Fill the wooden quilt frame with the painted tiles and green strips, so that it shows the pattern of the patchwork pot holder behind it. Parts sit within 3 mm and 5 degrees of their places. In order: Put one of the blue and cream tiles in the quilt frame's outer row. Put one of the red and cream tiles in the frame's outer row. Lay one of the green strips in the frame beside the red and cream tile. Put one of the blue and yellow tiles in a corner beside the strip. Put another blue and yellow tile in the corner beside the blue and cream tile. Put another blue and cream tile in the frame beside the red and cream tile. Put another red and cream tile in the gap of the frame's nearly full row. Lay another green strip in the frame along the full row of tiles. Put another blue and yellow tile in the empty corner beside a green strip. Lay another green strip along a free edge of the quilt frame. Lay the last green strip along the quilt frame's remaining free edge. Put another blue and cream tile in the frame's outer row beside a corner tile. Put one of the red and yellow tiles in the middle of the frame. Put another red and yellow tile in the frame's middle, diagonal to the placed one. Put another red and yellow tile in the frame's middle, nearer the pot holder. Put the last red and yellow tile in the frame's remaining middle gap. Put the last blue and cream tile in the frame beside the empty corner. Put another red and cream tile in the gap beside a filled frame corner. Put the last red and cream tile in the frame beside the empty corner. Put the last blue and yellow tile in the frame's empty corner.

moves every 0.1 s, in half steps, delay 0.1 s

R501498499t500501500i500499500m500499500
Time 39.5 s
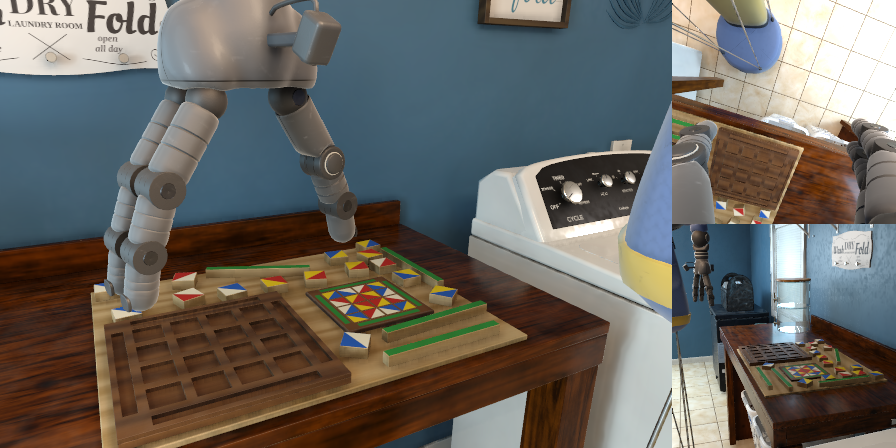C518 R486534339500600500426500433152t500408677i515590678m485590678e516419437

Rt500509500i500491500m500491500e503494503
R503496497t500512500i500488500m500488500e506480497
R503494497t500511499i500489499m500489499e506478497
Rt500508499i500490499m500490499
Rt500506500i500489500m500489500
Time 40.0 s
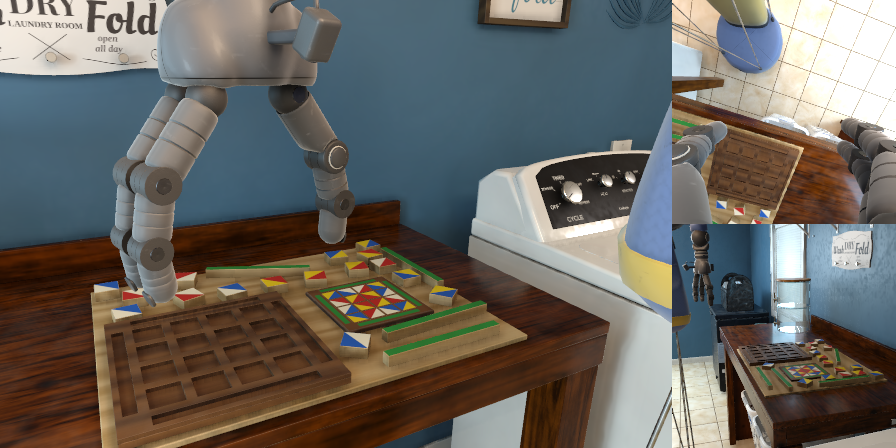C518 R487534339500600501426500433132t500421677i515576678m485576678e517416436

Rt500506500i500488500m500488500
Rt500506500i500488500m500488500
Rt500507500i500488500m500488500
Rt500508500i500488500m500488500
R504496496t500509500i500488500m500488500
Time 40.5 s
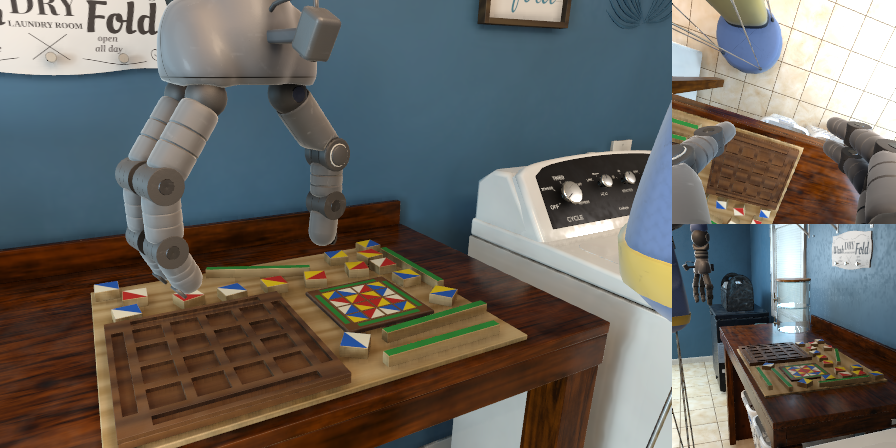C518 R486534339500600500426500433104t500432677i515558678m485558678e517416437

Rt500509500i500488500m500488500
Rt500509500i500488500m500488500
Rt500510500i500488500m500488500
Rt500510500i500488500m500488500
Rt500511500i500488500m500488500
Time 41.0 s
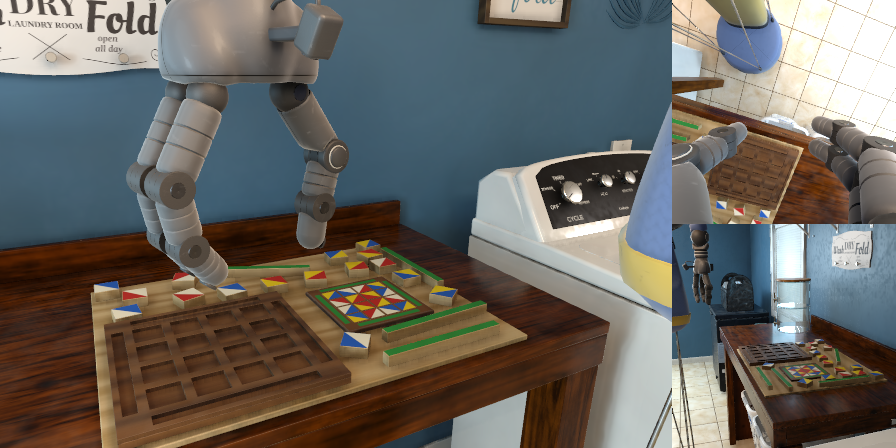C518 R487533339500600500426500433075t500444677i515542678m485542678e517416436

Rt500512500i500488500m500488500
Rt500512500i500490500m500490500
Rt500512500i500495500m500495500
Rt500512500i500496500m500496500 B499505500
Rt500512500i500498500m500498500 B498516500
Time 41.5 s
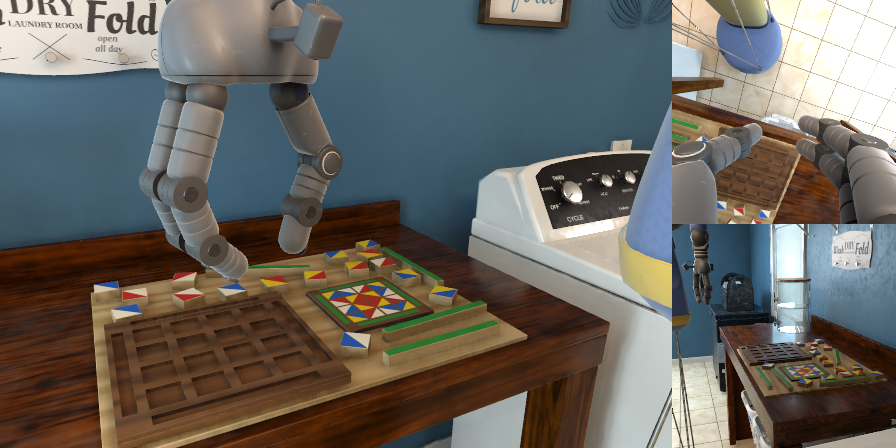C518 R487533339500600500426500433041t500462677i515526678m485526678e517416436

Rt500502499i500496499m500496499 B497530500
Rt500502500i500499500m500499500 B496542500
Rt500502500i500499500m500499500 B494551500
Rt500506499i500498500m500498500 B493556500
Rt500502500i500501500m500501500 B494557500
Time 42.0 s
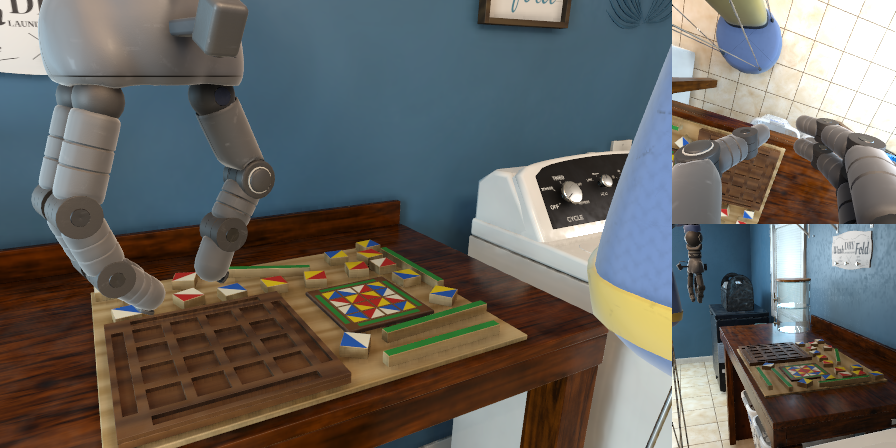C518 R473534324500600500426500433028t500472677i515523678m485523678e505416423

Rt500501500 B494554500
B495546500
B496536500
B497524500
hold
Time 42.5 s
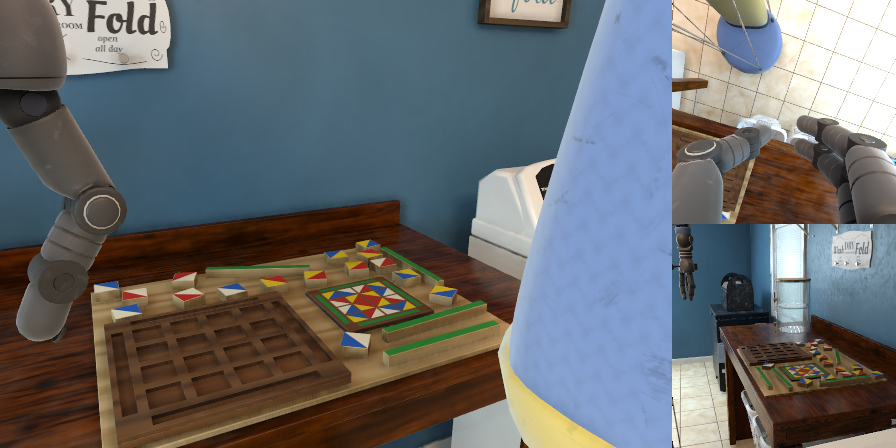C518 R457534306500600501426501433027t500474676i515524678m485524678e489416405

hold
hold
hold
hold
R498500496
